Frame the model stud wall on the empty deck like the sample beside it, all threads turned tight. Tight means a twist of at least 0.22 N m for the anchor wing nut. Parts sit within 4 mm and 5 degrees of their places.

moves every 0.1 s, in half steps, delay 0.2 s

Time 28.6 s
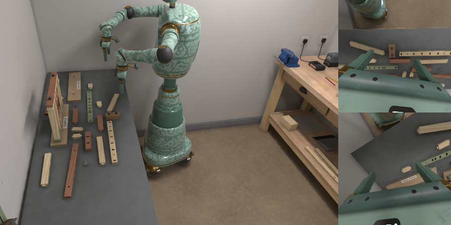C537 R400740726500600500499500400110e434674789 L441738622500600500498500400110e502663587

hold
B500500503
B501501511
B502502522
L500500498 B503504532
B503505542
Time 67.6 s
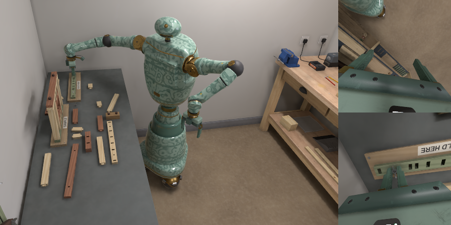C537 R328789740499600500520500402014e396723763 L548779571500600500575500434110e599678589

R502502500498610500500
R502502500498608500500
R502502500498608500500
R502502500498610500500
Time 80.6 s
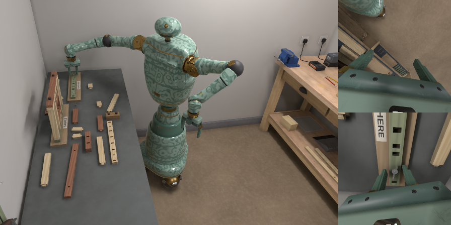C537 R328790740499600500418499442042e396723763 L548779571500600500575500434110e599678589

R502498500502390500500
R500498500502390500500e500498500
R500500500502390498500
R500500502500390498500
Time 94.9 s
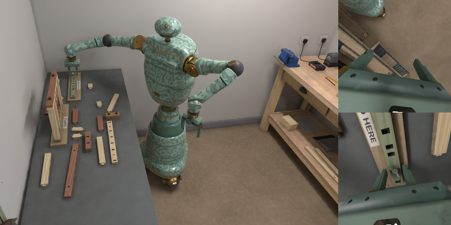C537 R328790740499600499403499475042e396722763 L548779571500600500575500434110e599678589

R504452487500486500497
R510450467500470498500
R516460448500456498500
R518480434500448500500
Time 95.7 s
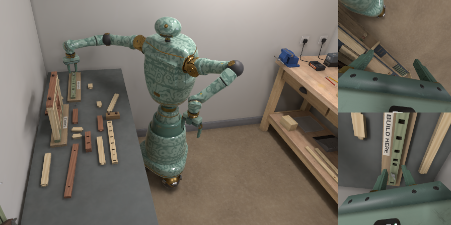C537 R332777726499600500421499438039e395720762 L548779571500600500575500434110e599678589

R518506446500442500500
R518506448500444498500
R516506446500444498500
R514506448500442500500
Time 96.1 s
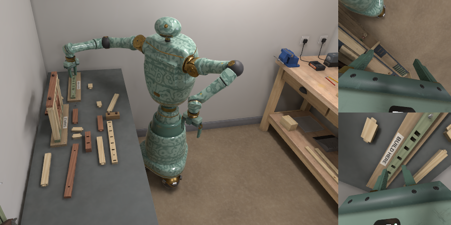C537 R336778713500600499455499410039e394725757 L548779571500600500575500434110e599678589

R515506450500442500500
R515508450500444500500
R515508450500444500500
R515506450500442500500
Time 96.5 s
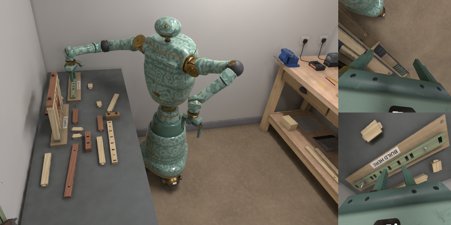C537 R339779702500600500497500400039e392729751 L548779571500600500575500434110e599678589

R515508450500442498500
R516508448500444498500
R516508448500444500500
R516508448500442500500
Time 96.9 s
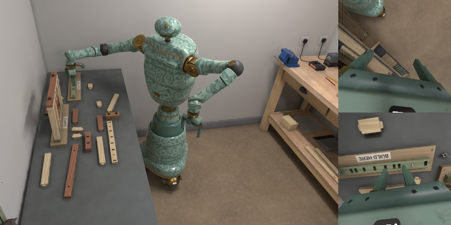C537 R342781691500600500540500408039e391733743 L548779571500600500575500434110e599678589

R516508444500442500500
R517510442500442500500
R519510438498442500500
R520510435498444500500
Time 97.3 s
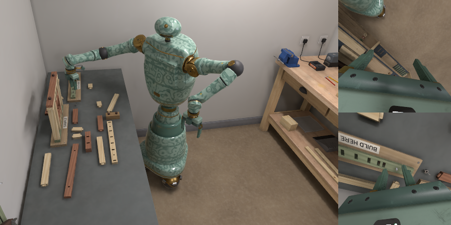C537 R345783679500600501575500434039e391737734 L548779571500600500575500434110e599678589

R521510429500446500500
R522512423500448500500
R521512429500460502500
R516508444500480502500
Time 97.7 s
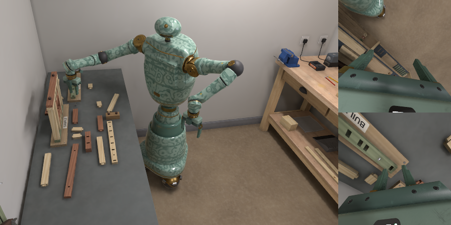C537 R349785664501600500596499471039e392740722 L548779571500600500575500434110e599677589

R511504461500494500500
R508504477
R504502489
R503500494
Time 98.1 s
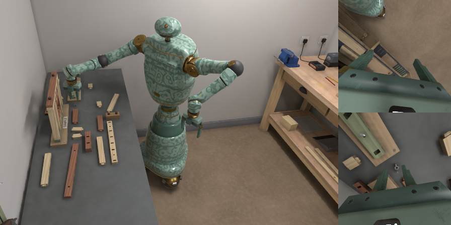C537 R353787652500600501599500489039e393741711 L548779571500600500575500434110e599677589

R503498496
R501500496
R500500498
hold
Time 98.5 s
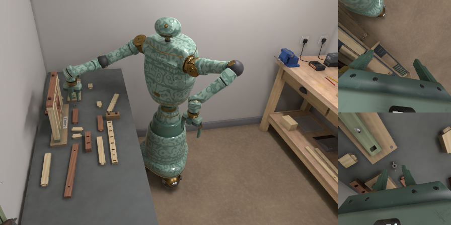C537 R354788650500600501599500489039e394741709 L548779571500600500575500434110e599678589

hold
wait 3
R500498502
hold
hold
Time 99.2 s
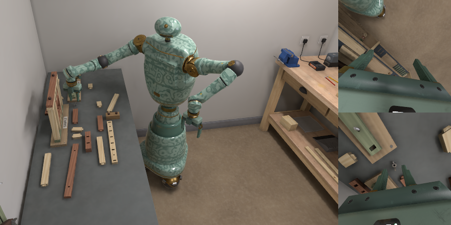C537 R354788649500600501599500489039e394741709 L548779571500600500575500434110e599678589

R502498500
hold
R500506500
R500516500
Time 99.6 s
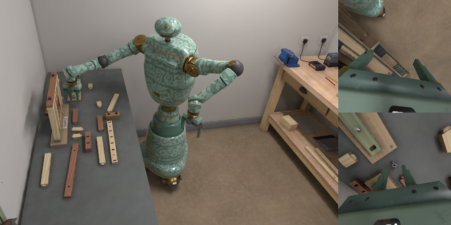C537 R354787649500600501599500489039e394741709 L548779571500600500575500434110e599678589

R500526498498500500500
R498536498498500502500
R498536500
R500528500
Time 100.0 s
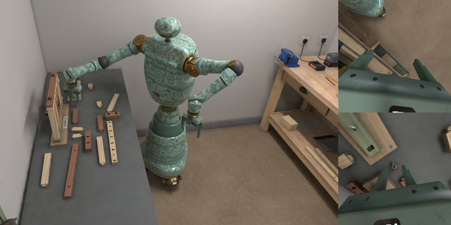C537 R353792649500600500599500489039e395742709 L548779571500600500575500434110e599678589

R500518500
R502512500498500500500
R502506500
hold
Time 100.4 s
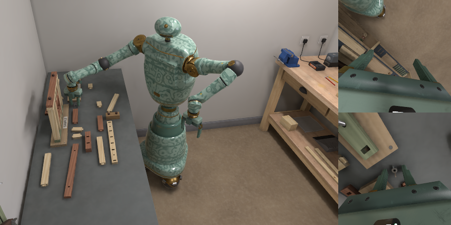C537 R353798649500600500599500489039e396744708 L548779571500600500575500434110e599678589

hold
R500498500500500500461
hold
hold
hold
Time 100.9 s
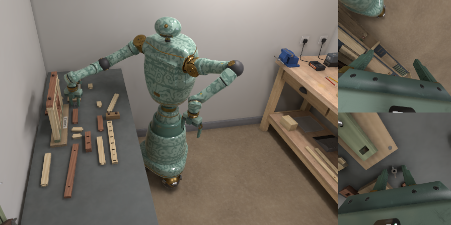C537 R353798649500600499599500489028e396745708 L548779571500600500575500434110e599678589

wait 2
R500494502
R500484502
R499468508500504500500
R494456519500512500500e493492517
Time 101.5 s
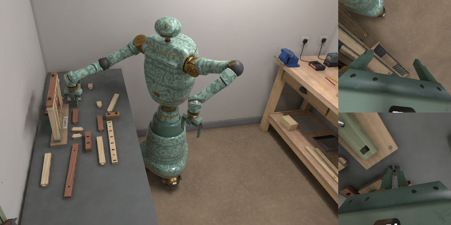C537 R353797649500600499599500489014e396745708 L548779571500600500575500434110e599678589

R484450546500522500500
R475448571500532500500
R470452586502538500500
R467456590502540498500
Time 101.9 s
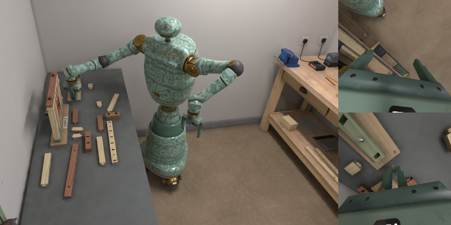C537 R351788656499600499597500477014e394743713 L548779571500600500575500434110e599678589

R471468580500534498500
R476484565500524500500
R484508542500514500500
R492522519500508500500
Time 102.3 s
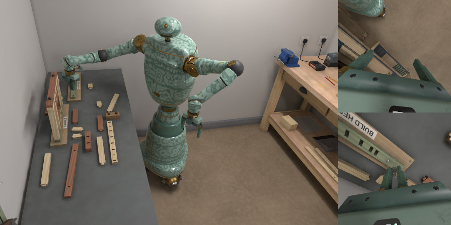C537 R344780674499600499588500452014e391738728 L548779571500600500575500434110e599678589

R499520506
R502512502
R500506500
hold
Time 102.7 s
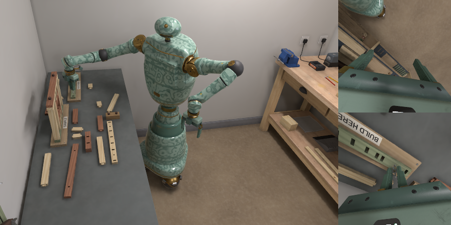C537 R343784677500600500585500448014e391738731 L548779571500600500575500434110e599678589

R500500500
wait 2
R502500502
R502504502
R502506500
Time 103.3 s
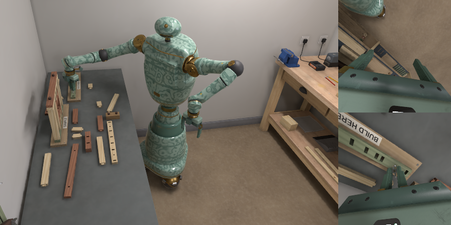C537 R343784677499600499585500448014e391739731 L548779571500600500575500434110e599678589

R500508500498500500500
R500508500
R500510500
R500510500
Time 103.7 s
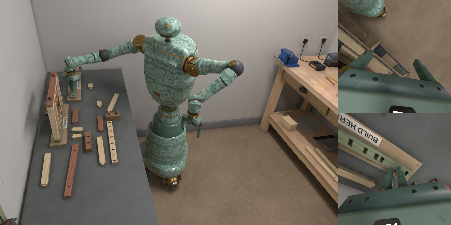C537 R343786678500600499585500448014e392739732 L548779571500600500575500434110e599678589

R502508500
R502506500
R500506500
R500506500
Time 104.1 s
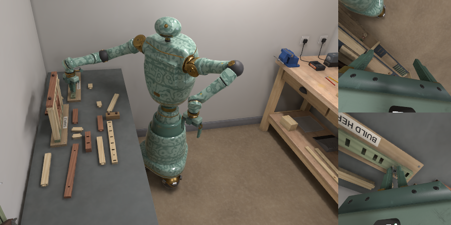C537 R343788678500600499585500448014e392740732 L548779571500600500575500434110e599678589

hold
hold
R502502500500516500500
R502502500500536500500
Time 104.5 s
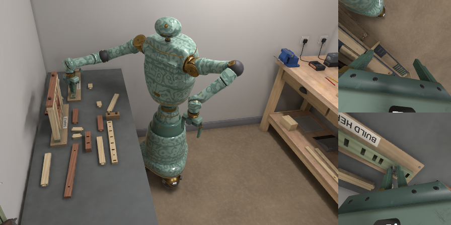C537 R343789678499600499585500448014e392740732 L548779571500600500575500434110e599678589

R502502500500562500500
R502502500500586500500
R502502500498598500500
R502502500498600500500e500502500
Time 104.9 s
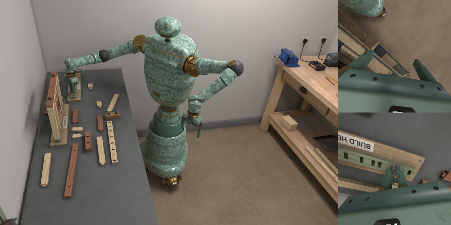C537 R343789678499600499563500422014e392740732 L548779571500600500575500434110e599678589

R502502500498600498500
R502502500498600498500
R502502500498600500500
R502502500500600500500
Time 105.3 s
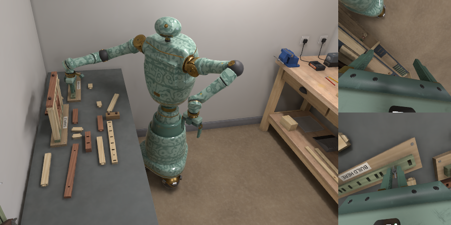C537 R343789678499600499494499400014e392740732 L548779571500600500575500434110e599678589

R502502500498600500500
R502502500498602500500
R502502500498602498500
R502502500498594498500
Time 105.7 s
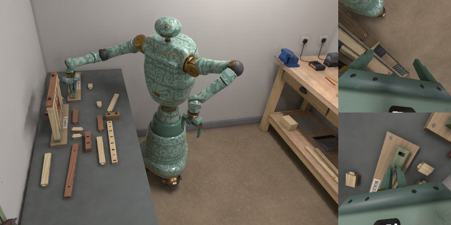C537 R343789678499600499428498430014e391738733 L548779571500600500575500434110e599678589

R500502500500558500500
R500502500500522500500
hold
hold
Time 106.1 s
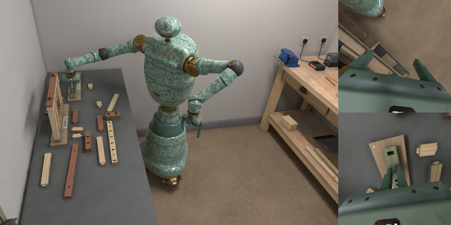C537 R343789678499600499403499477014e391737733 L548779571500600500575500434110e599678589

R500500500
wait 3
R500502500500488500528
R500502500500470500500
R500502500500438500500
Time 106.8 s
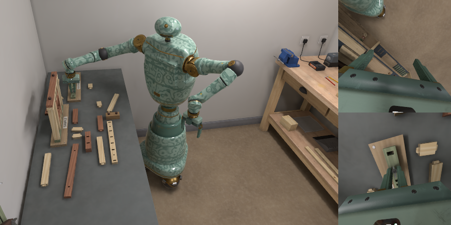C537 R343789678499600499403499477015e391737733 L548779571500600500575500434110e599678589

R502500500500408500500
R502498500500394500500
R500498500502390500500
R500500500502390502500
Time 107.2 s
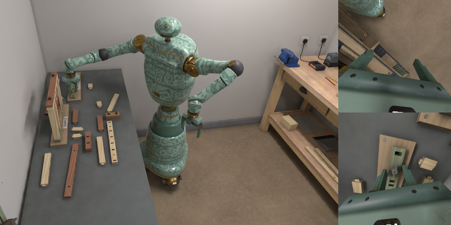C537 R343789677499600499428499431042e391738733 L548779571500600500575500434110e599678589

R500500500500390500500
R500498502500390500500
R502498500502390500500
R502500500502390500500
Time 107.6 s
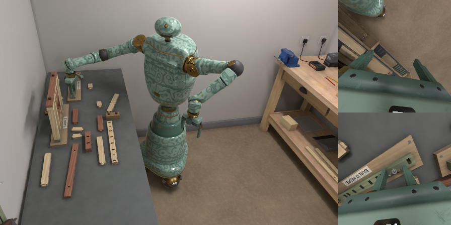C537 R343789677499600499502499400042e392739733 L548779571500600500575500434110e599678589

R500500500500390500500
R500500502500390500500
R500498502502390502500e505512495
R500498500502390502500
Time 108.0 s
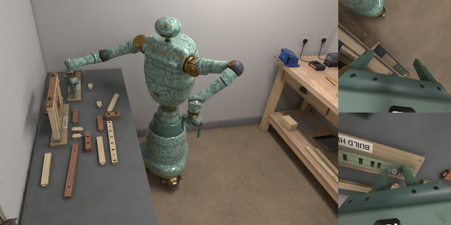C537 R343789677500600499574499433042e392739732 L548779571500600500575500434110e599678589

R502500498500390500500
R500500500500390500500
R500500502502390500500
R500498502502390502500
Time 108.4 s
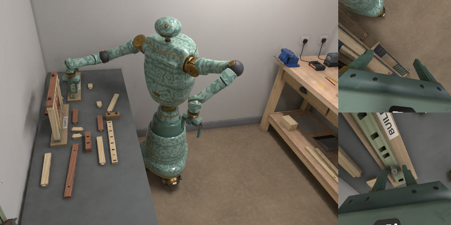C537 R343789677500600498600501509042e393741731 L548779571500600500575500434110e599678589

R500498500500390502500
R500500500500388500500
R500500500502390500500
R500498500502390500500
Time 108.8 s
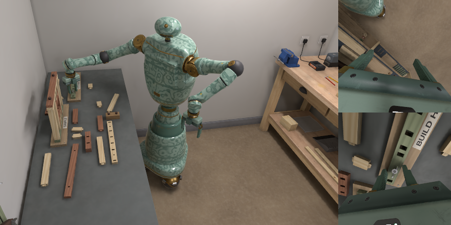C537 R343789678499600499560502580042e393742731 L548779571500600500575500434110e599678589

R502498500500390500500
R502500500500390500500
R502500500500390502500e505512497
R500500500500390502500
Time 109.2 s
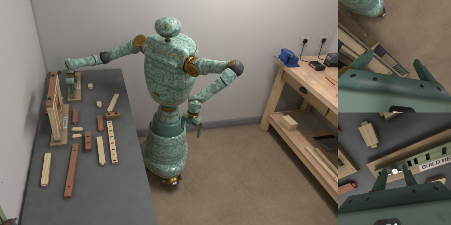C537 R343789678500600499482501598042e393743730 L548779571500600500575500434110e599678589

R500500502502390500500
R500498500502390500500
R500498500500396500460
R500500500500430500460
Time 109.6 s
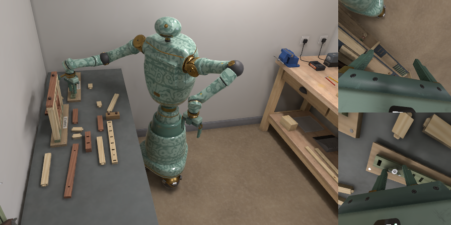C537 R343789678499600499416500554042e394744729 L548779571500600500575500434110e599678589

R500500500500470500460
R500498500500504500487
R502498500500532500500
R502498500500566500500
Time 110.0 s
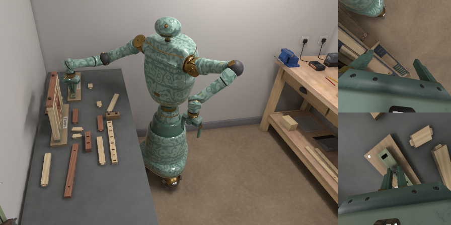C537 R343789678499600499401500515013e394745729 L548779571500600500575500434110e599678589

R502498500498594500500
R502498500498608500500
R502498500498612500500e500500500
R502498500500610500500
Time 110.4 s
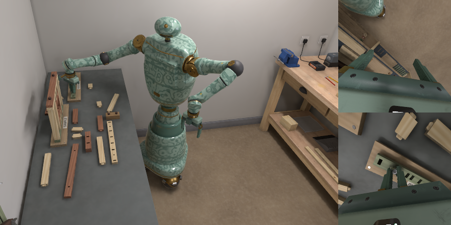C537 R343789678499600499423500564013e394744730 L547779571500600500575500434110e599678589

R502498500500610500500
R502498500498612500500
R502498500498612500500
R502498500498610498500
